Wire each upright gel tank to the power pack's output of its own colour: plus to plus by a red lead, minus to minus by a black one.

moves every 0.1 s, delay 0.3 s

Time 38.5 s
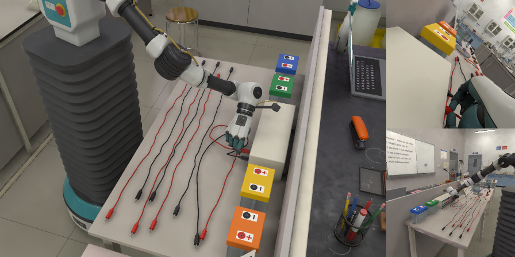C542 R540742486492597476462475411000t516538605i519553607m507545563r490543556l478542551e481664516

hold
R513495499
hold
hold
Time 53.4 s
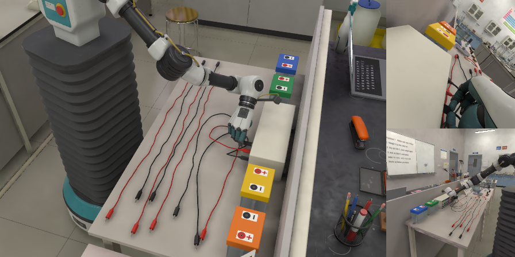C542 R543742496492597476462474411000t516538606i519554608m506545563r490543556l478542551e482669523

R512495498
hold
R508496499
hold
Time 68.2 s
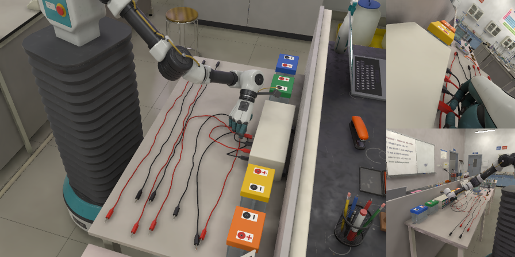C542 R544742506492597475462474411000t517537605i519555607m507545563r490543556l478542551e482673528

R511496498
R510496498t502511495i501488493
R511496498t502511494
hold
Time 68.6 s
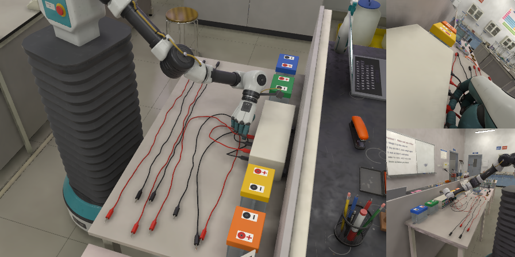C542 R547742505491597475462474411000t517539605i520555608m507545563r490543556l478542551e484674533

hold
Rt504511494i503486492
hold
hold
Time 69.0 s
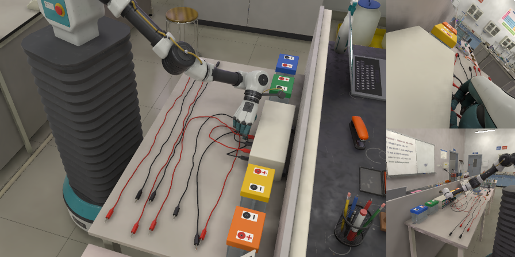C542 R548742505491596475462474411000t515539605i519555609m507545563r490543556l478542551e486675537

R505497500
R502497501
R498497502
R496497503
R496497503
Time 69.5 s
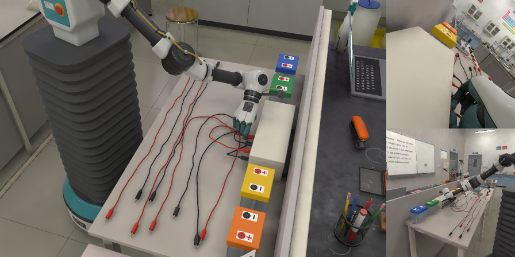C542 R548742505492596475462474411000t515540605i519555609m507545563r490543556l478542551e486675536

hold
hold
R497498502
R497498502
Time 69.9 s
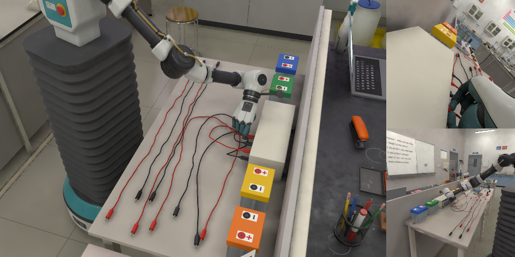C542 R547742505492597475462474411000t516539606i519554608m507545563r490543556l478542551e484674532

R498498502t502510494i502489493m500500501r500499500l500499500
R499498501t502502498i501498496m500499505r500499502l501498503
R499497501t501494501i499508499m500500508r500499505l501498506
R500494502t500490501i498511500m499501508r500498506l501498507
R499490504t500490502i498511501m499500506r500499503
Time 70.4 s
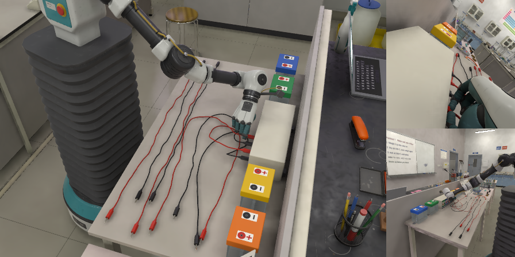C542 R547742505492597475462474411000t517539606i520554608m507544563r490543556l478542551e484674531

R497486507t500495500i499505500m500499504r500500502
R496484513501497501500i499501500m500500502r500500502l500500501
R496485521503494501500i500499500m500500501l500500501
R497492531504490501500r500500502
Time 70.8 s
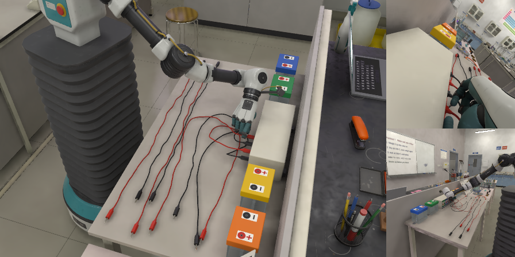C542 R547740506492597475462474411011t517529607i518566608m506544573r490541562l479539558e484673531

R500499539506487501500
R502506545507484501500r500499501
R504508548508482501500r500499501
R504509551507481501500
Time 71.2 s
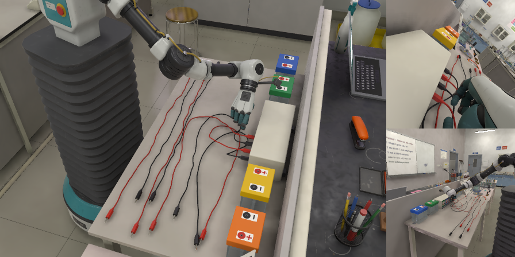C542 R547736515493597478472477407011t518529606i518566608m506544574r490541565l479539559e483670525

R503507552507481500500
R502505554507480499500
R501503554507480499500
R500502555507480499500
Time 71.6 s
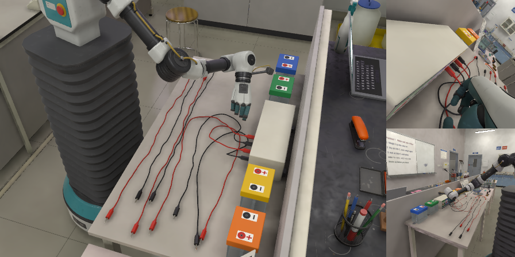C542 R548740535496599487496486401011t518529606i518565608m506544574r490540566l479539559e480676530

R499499556506481498500
R498497557506481498500
R497495558505481498500
R496493557505480497500
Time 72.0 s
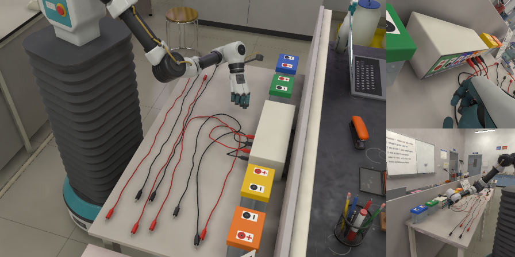C542 R549741556499600495522496403011t518529606i518565608m506544574r490540566l479539559e476684538

R494492558505480497500
R492491557504481497500
R490490559503481497500
R488490558502480497500
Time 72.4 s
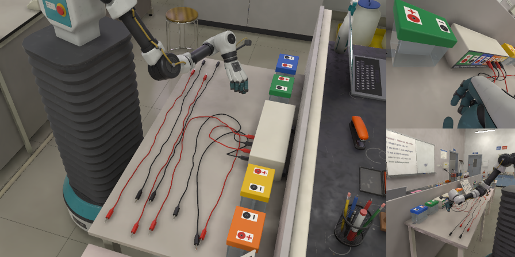C542 R548740579503600502547501412011t518529606i518565608m506544574r490540566l479539559e471691549

R486491557501480497500
R484493557500480498500
R481496555499481499500
R478500554498480500500
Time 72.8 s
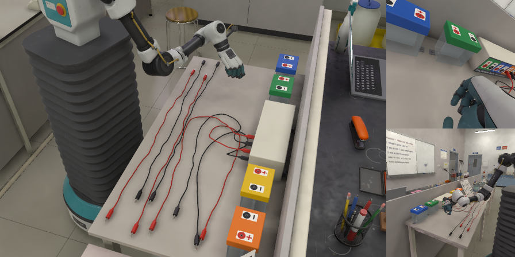C542 R544736602505600507569502428011t518529606i518565608m506544574r490540566l479539559e464696562

R475504552497480500500
R475509547496482501500
R476515541496484502500
R482519531497488502500
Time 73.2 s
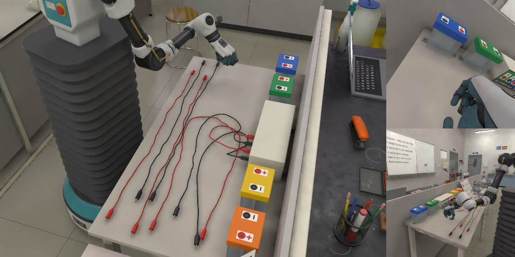C542 R536736624504600506586500449011t518529606i518565608m506544574r490540566l479539559e455699577

R488521520498491502500
R494519510499495501500
R497514504
R499508501
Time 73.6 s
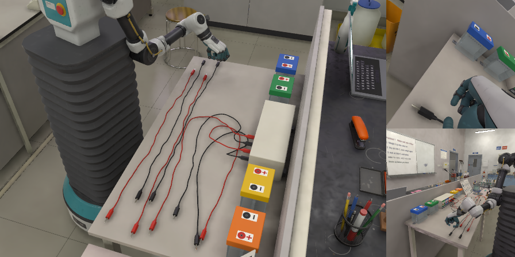C542 R528742639501600501594499467011t518529606i518565608m506544574r490540566l479539559e447698588

hold
R500499499
hold
hold
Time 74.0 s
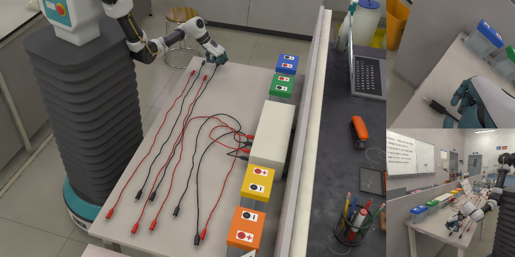C542 R527748640500600500595500470011t518529606i518565608m506544574r490540566l479539559e446698590

hold
hold
hold
R499499499
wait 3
R500504500t500505500i501495500
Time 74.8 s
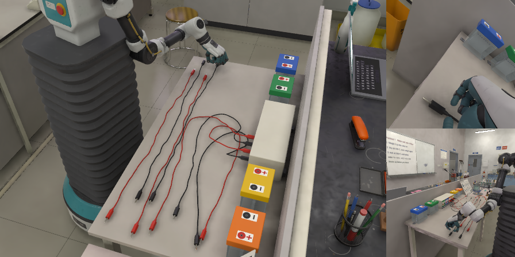C542 R527748640500600500595500470011t518529606i518565608m506544574r490540566l479539559e446698590

R501510501
R501512501499500500500i500495500
R500509501i500495500
R499505500t500501500i500495500
R498502500t500502500i501495500
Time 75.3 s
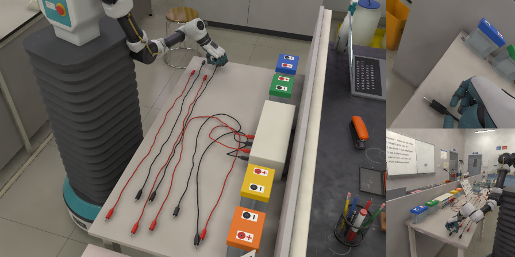C542 R527750640500600500595500470006t518532607i518562608m506544574r490540566l479539559e447698590

R498501499t500499500i500499500
Rt500501498i500498498m500500499r500500499l500500499
Rt501503497i501496497m500500497r500500497l501500497
R499500500t501505498i501495498
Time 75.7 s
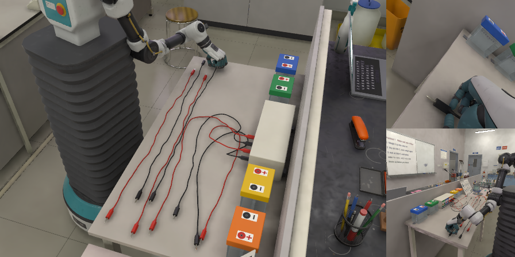C542 R528753640500600500595500470001t518534607i519557608m506544574r490540566l479539559e447697590

Rt500503499i500497499m500500497r500500497l501501497
Ri500498500m500500497r500500497
Rt500503499i500497500m500500497l500500498
Rm500500497r499500497l500500498
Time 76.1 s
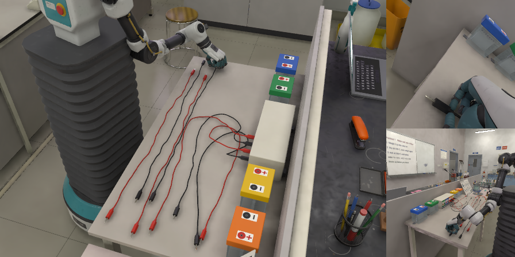C542 R528753640500600500595500470000t518535605i519554606m506544572r491540563l479539557e447698590

Rt500504499m500500497l500500498
Rt501505498i501496498m500500497r500501497l500501498
Rm500500497l500501498
hold
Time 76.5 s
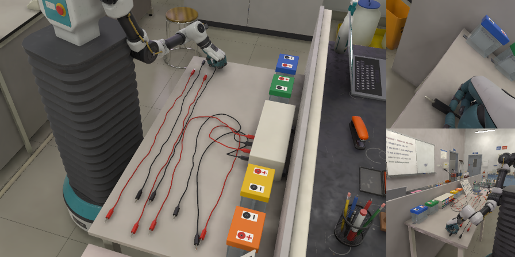C542 R528753640500600500595500470000t518536605i519554607m506544568r490540560l479540554e447697590

Rm500501498r499501499l500501499
R498498500l500501499
R498497500
R498491499t500504499i500496499r500502499
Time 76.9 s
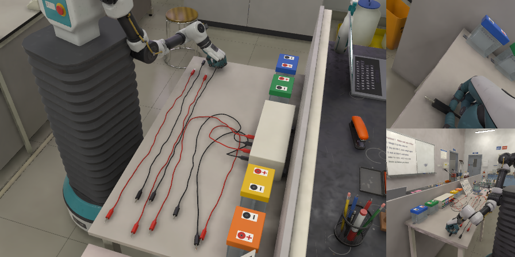C542 R528753640500600500595500470000t518536605i519554607m506544564r490541557l479541552e447697590

R499484496t500502500i500498500r500501500
R500476490501501499500m500500502r500500501l501499501
R502471481501503499500m500499503r500499503l501499502
R506468472501505500500m500499503l501499503
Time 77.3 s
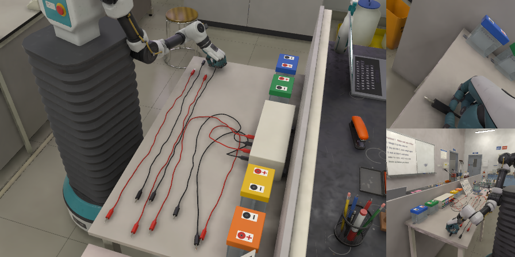C542 R527753640500600500595500470000t518536606i519554607m506545563r490542556l478542551e447698590

R512468463502506500500m500500502r500500502
R516470457502508500500m500500502
R518472452503509501500
R519473451503509502500
